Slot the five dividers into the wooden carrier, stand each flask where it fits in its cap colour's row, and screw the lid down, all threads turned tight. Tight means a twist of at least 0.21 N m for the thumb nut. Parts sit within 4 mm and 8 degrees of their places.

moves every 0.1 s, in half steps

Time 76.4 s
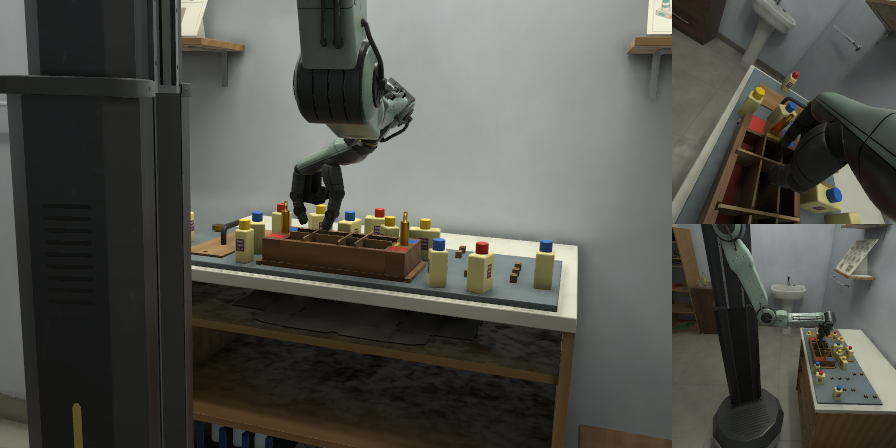C511 R493559559494600505417492555019t520530649i520582650m508553589r487549580e502499460

R501444581497532497500
R502462609495546495500
R504476623495550497500
R505488621495550497500
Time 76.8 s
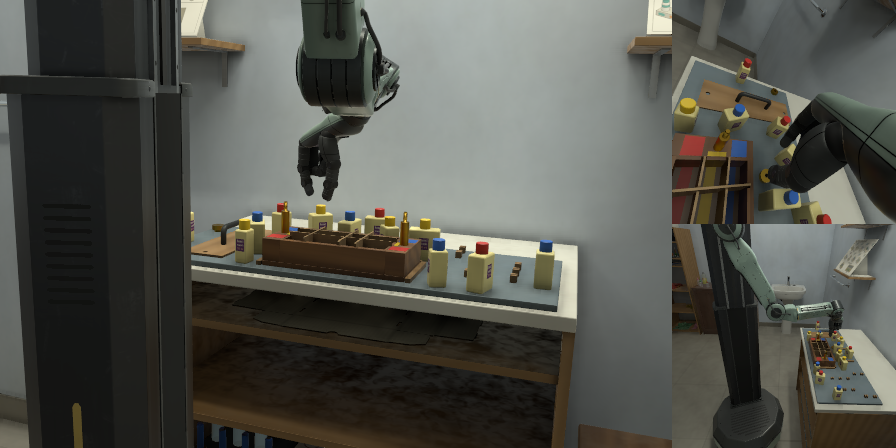C511 R493549580498600502438497578019t520530649i520582650m508552590r487549580e502493474

R504498602497544497500
R503508582499534496500
R501522551501522498500
R502528524501512498500
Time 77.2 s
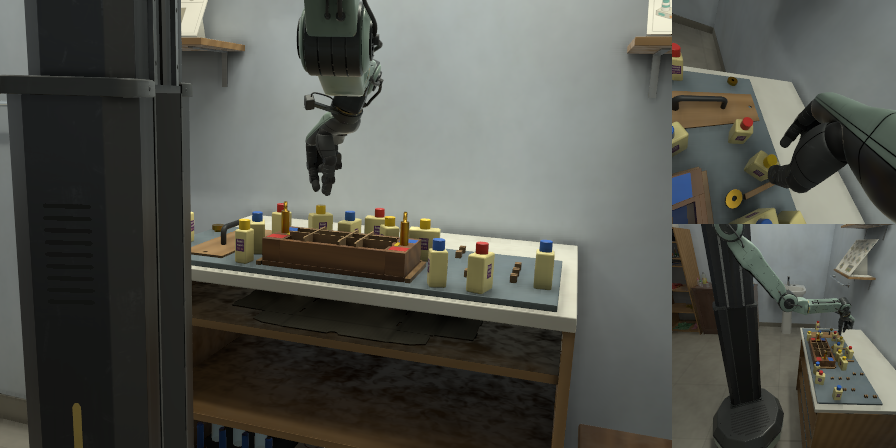C511 R494551599500600499460501592019t520530649i520582650m508552590r487549580e500484488

R500520508
hold
hold
R499502498502500499500
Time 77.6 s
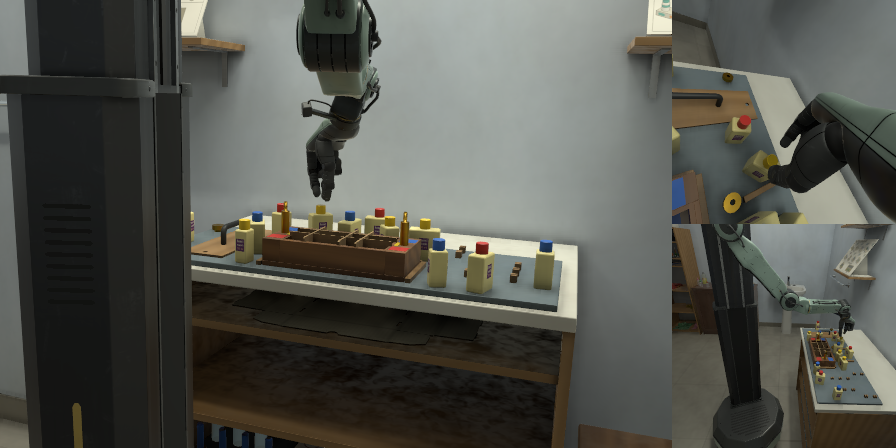C511 R494554600500600499462501593019t520530649i520582650m508552590r487549580e500483490

hold
R499504498
R500518500
R500534500500502500500
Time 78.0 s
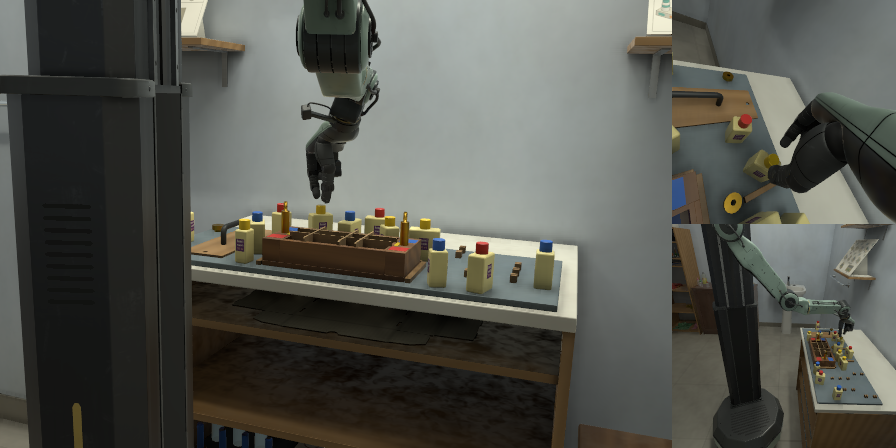C511 R494556600500600500462500593019t520530649i520582650m508552590r487549580e500483490

R500534500
R500526500
R500514500
hold
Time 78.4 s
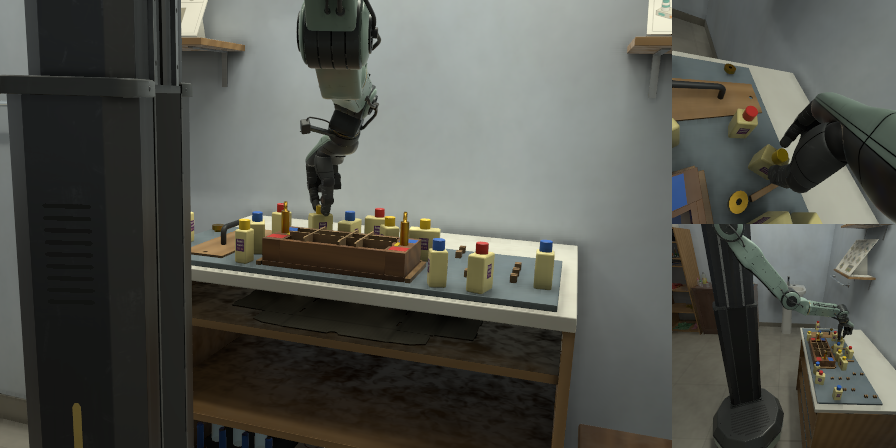C511 R494562600500600500463500593019t520530649i520582650m508552590r487549580e500481491

R500498500
hold
hold
hold
Rt500504500i500498501
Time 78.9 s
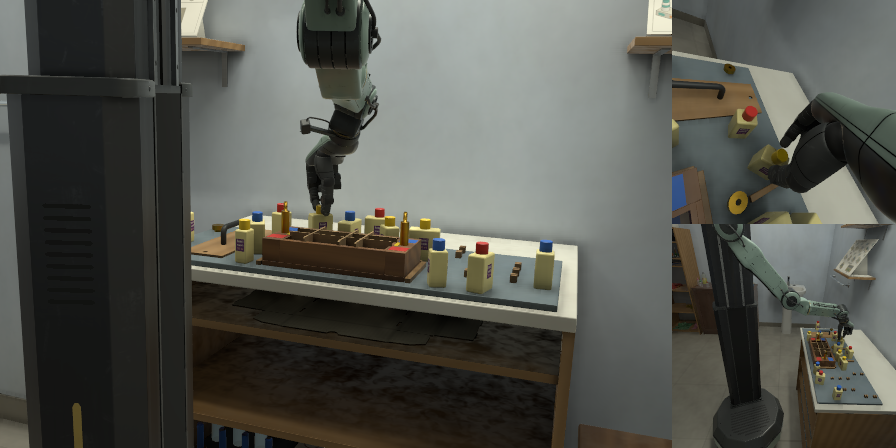C511 R494561600500600500463500593019t520530649i520582650m508552590r487549580e500481491

Rt500506500i500496501
Ri501495500
Rt500505500i501493500
Rt500504500i501493500
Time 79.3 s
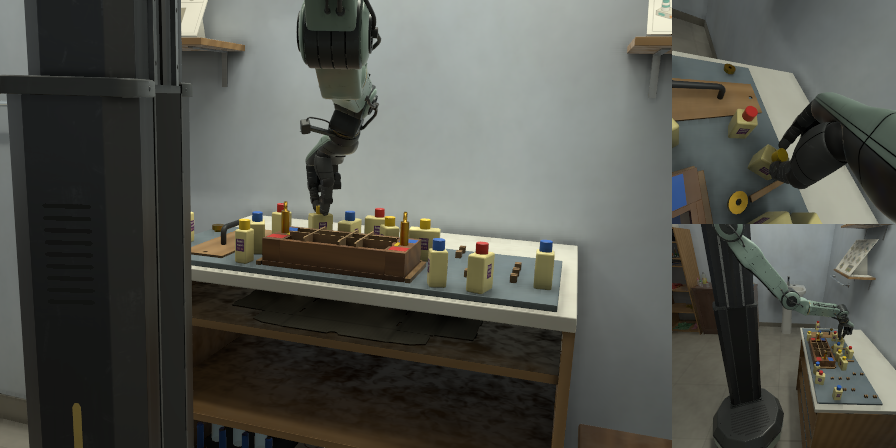C511 R494561600500600500463500593009t520536649i521576651m508552589r487549580e500481491

Rt499505500i500494500
Rt499500500i501493500
Rt500505498i500494498m500500499r500500499
Rt501511496i501489496m500500496r500500497
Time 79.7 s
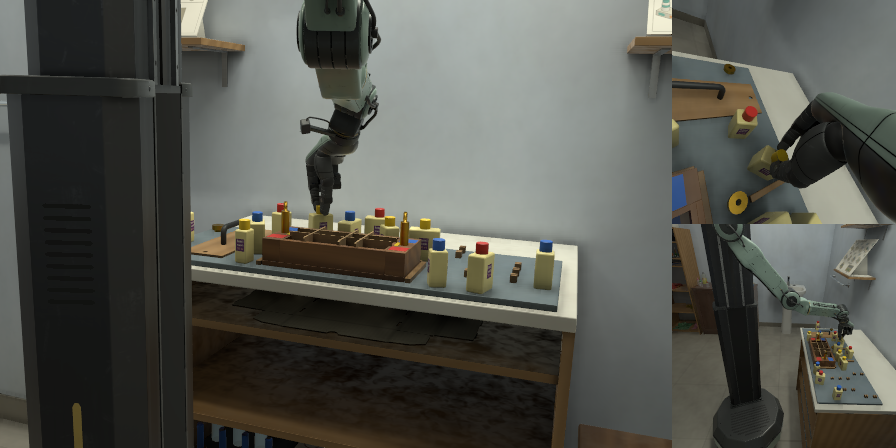C511 R494561600500600500463500593007t519536649i521572651m508552589r487549579e500481491

Rt502517495i502487495r500500496
R500488500m500500496
R500464500m500500496r500500497
R501440498m500500496r500500497
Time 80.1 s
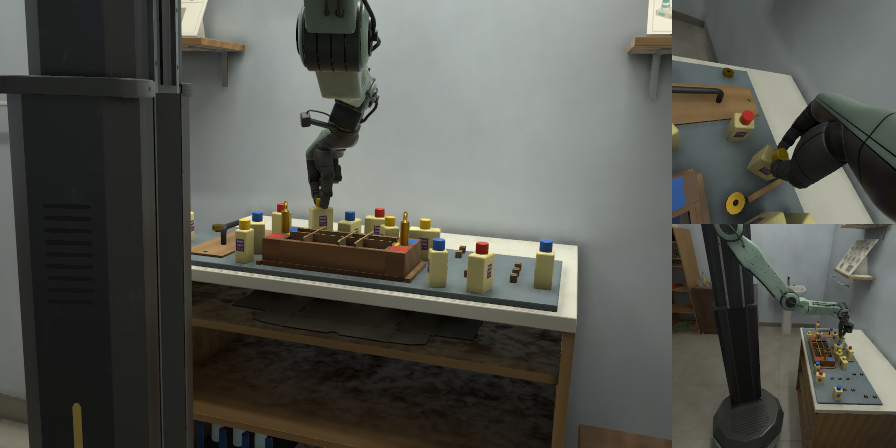C511 R494556600500600500463500593005t520538648i521572650m508553584r487549575e500482490

R504422493500504500500i502486495m500500496r500500497
R511426479500508500500m500500496r500500497
R520444459498514501500m500500496r500501497
R527462445498520501500
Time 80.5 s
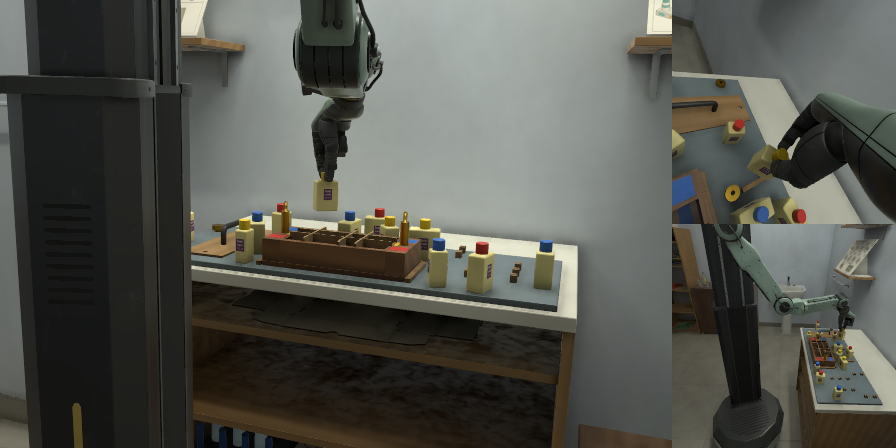C511 R498542594500600500471500596005t520538648i521572650m508553579r487549571e500488482

R531468438498524501500m500501497r499501497
R538474426498528501500
R545480414498532499500
R551486404498536499500r500502498
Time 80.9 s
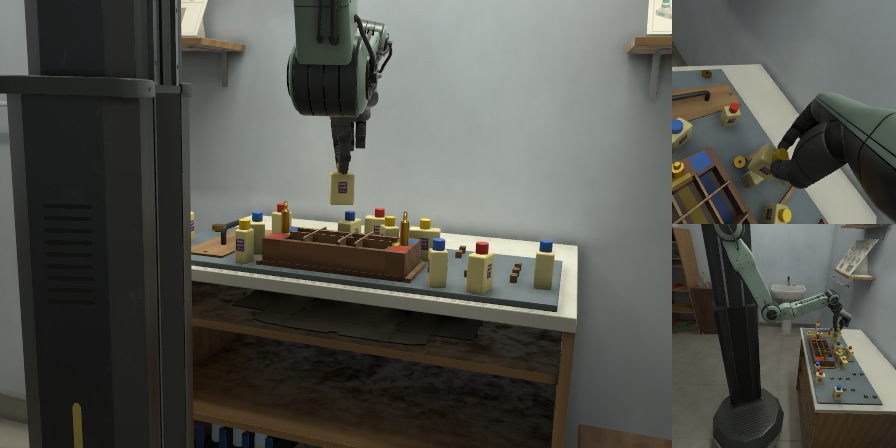C511 R506536576500600501494499600006t520538648i521572650m508554576r486550569e499497466

R554492399498538501500
R555500396498540501500
R551508402498538499500
R544514416498532499500
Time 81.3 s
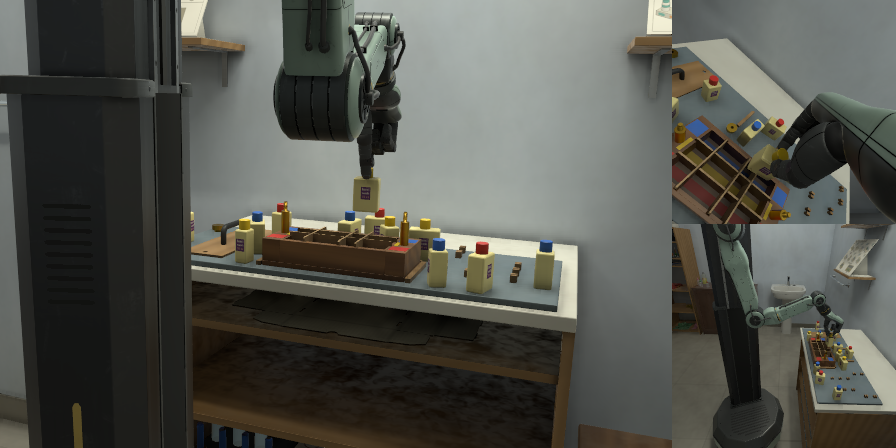C511 R518537555500600501522499597006t520538648i521572650m508554576r486552567e497504445

R536518435498526499500
R524524457498516499500
R512528476498508499500
R506518490
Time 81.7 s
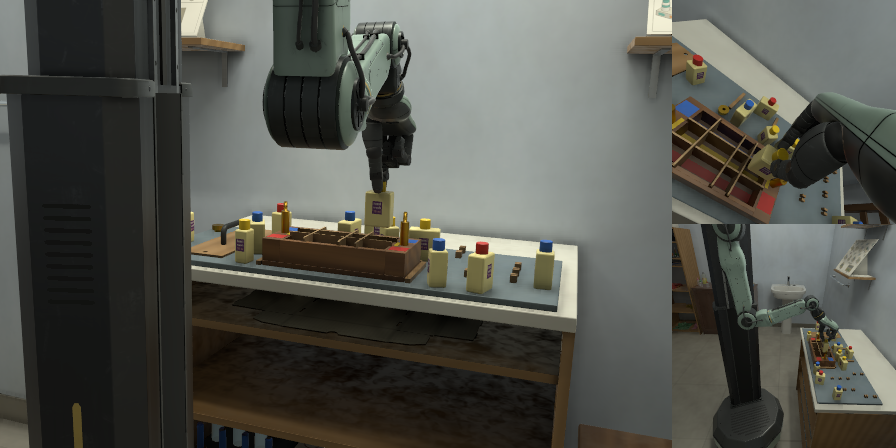C511 R522542546500600500533500594006t520538648i521572650m508554576r486552567e495506436

hold
hold
R500500500
R500502500500502500500
R499508498
